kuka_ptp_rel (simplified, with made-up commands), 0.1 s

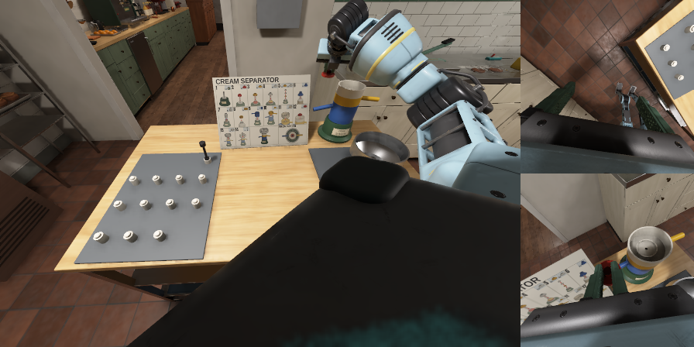R joints 100 75 -58 79 -134 84 50, 527 -711 1158, 41 -58 -70, -81 -59 1, 15. L joints 141 62 -103 92 105 -104 30, 472 410 1160, 0 0 -100, 0 -100 0, 110. Torso joints 460. Base. Head -40 48. Camera 141 -51 1375, 51 -43 -74, -64 -77 0

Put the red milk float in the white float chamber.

R: PTP_REL {A1 1.09, A2 -0.43, A3 0.66, A4 -4.70, A5 -1.33, A6 -0.36, A7 -1.96}
R: GRIP(10.1)
